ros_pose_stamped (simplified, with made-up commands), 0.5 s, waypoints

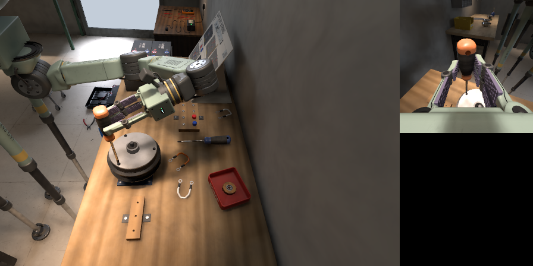R 536 -369 265, -92 -22 -31, -23 97 -1, 32. Camera 649 -766 636, 18 66 -73, 98 -19 7
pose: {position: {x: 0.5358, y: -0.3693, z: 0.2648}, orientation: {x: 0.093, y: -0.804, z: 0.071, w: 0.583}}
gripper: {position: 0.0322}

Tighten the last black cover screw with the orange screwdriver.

pose: {position: {x: 0.5201, y: -0.3386, z: 0.2901}, orientation: {x: 0.277, y: -0.776, z: 0.195, w: 0.532}}
gripper: {position: 0.0003}
